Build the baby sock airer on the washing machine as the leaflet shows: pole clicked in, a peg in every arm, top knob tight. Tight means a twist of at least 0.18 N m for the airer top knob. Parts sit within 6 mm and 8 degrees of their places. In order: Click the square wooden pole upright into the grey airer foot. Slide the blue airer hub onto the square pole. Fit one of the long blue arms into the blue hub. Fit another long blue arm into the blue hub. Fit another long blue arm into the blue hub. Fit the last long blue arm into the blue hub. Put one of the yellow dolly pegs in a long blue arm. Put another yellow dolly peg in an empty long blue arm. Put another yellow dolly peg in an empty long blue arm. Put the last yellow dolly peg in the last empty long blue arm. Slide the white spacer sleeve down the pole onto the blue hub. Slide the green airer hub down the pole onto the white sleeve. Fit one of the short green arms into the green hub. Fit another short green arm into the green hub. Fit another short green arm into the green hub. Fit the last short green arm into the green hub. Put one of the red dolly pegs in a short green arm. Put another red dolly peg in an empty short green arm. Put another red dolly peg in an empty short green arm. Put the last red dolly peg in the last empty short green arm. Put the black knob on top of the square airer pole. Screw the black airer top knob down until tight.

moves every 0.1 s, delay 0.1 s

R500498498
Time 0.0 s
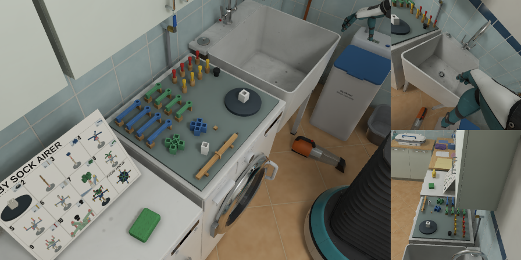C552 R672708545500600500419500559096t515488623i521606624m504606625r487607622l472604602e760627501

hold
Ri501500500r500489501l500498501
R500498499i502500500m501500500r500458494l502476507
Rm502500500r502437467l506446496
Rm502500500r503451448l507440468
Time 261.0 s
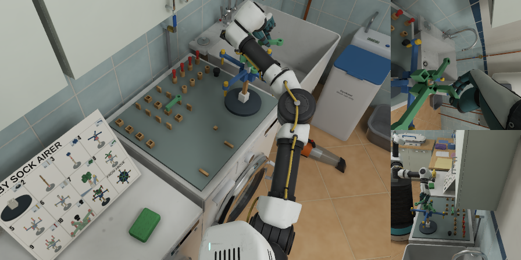C552 R564680492555583502497500600010t515534624i524559626m506559625r490543556l478542551e567663394

R504503495504500507500
R505505494507500510500
R506505494509501510500
R503504495507501507500
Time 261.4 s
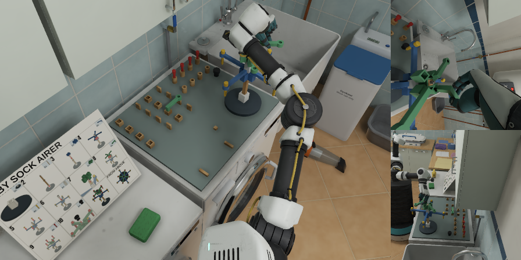C552 R565681492549587507497494600010t515534624i524559626m506559625r489543556l478542551e574669395

R500503496
R500502496
R501501496500500500500
R502501497499500499500
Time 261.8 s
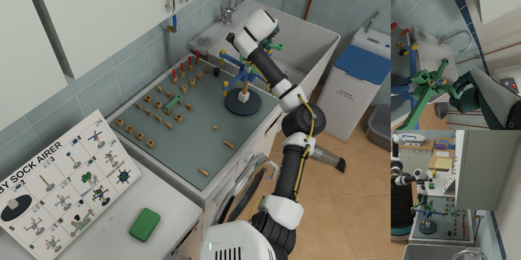C552 R565683491543590512498488599010t515534624i524559626m506559625r489543556l478542551e577680397

R501501498496500496500
R499501500493499493500
R496500502492499491500
R494499503492499491500
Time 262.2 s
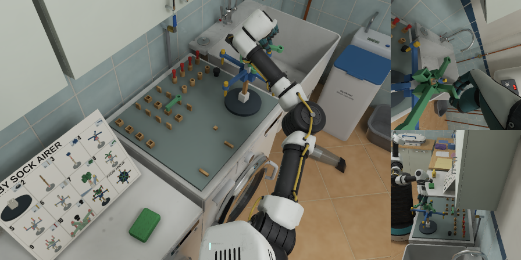C552 R565684491547588507497493600010t516534624i524559626m506559625r489543556l478542551e576675396

R495498501495500494500
R498497499498500498500
hold
hold
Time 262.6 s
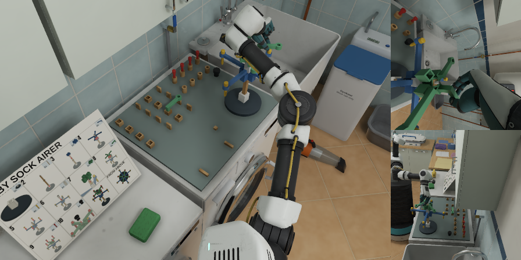C552 R564684492555584501497501600010t515534624i524559626m506559625r489543556l478542551e569665395

R501499497
R501504497
R501509497500499500500t500512497m500496498
R500511498500499499500
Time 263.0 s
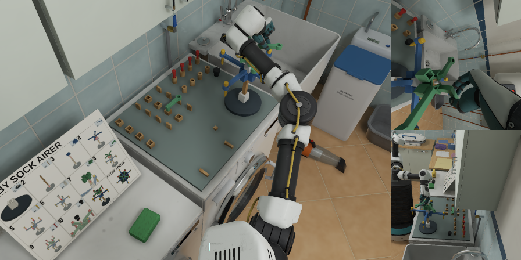C552 R564684492555584501497501600010t515534624i524559626m506559625r489543556l478542551e569666395

R500510498
R500507497
R500505497
hold
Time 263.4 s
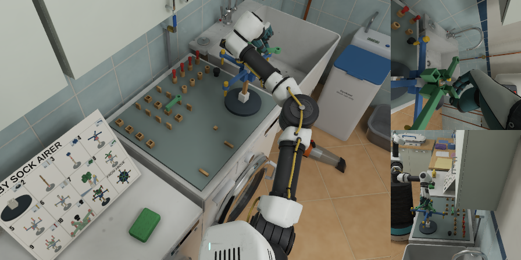C552 R564689492555583502496501600010t515534624i524559626m506559625r489543556l478542551e572671396

R501500497
hold
hold
hold
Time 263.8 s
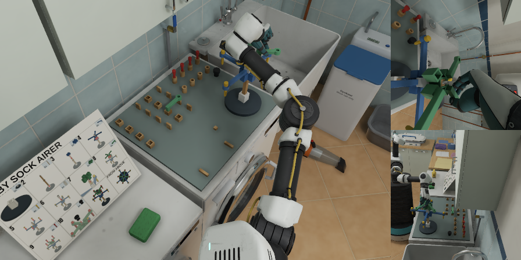C552 R564690492555583501496501600010t515534624i524559626m506559625r489543556l478542551e572672396

R501498498t500506498i499496499m500498499
R501497498t501500500i500499500m500499500
Rt500498500i500502500m500502500
R501495497t500496500i500504500m500504500
R500486497501499500500t500491500i500511500m500511500r500499502l500499501
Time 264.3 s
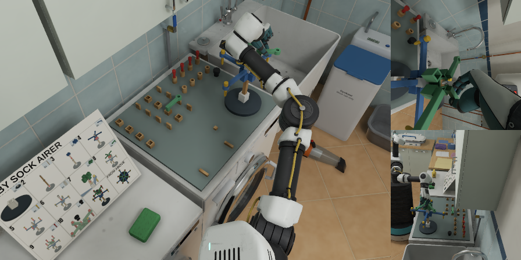C552 R564690492555583501496501600014t515532625i524560626m506561625r489543556l478542551e572671396

R496477497501498500500i500509500m500508501r500500504l501498505
R480475497503493499500i500505499m500504500r500499504l500499503
R462479498504488498500t500499500r501497504l501498503
R449492498504486498500r501498504l501498503
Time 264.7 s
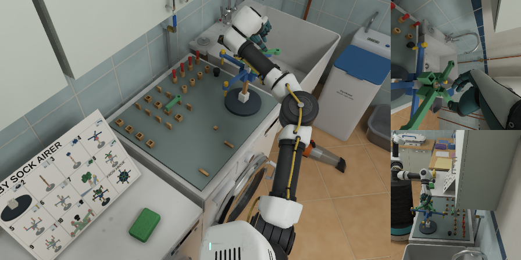C552 R559682492556583507489498599030t515524625i524569625m506569625r490542560l478540555e570666395

R444504499503486498500m500501500r500498503
R445516498501487499500r500500502
R447523497500488500500r500500502l500500502
R450527496500489500500
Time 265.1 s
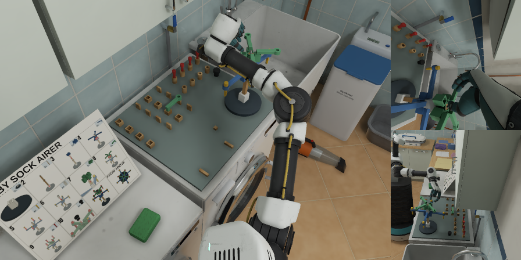C552 R537685493556581520471496596030t515524625i524569625m506569625r490540564l479538558e565661394

R452530495500488500500
R453531493500488501500r500501501l500501501
R454532492499488501500
R455533491499488501500
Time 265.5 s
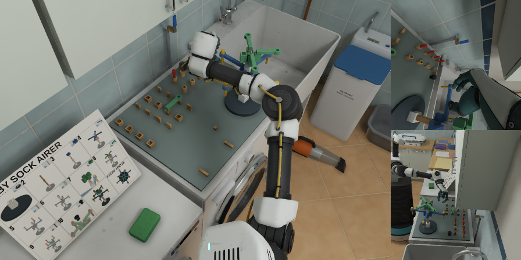C552 R516698491552581528456497590030t515524625i524569625m506570625r490540566l479539559e559660395

R455535489499488501500
R456535488499488501500
R457535487499487501500
R458535486499487501500
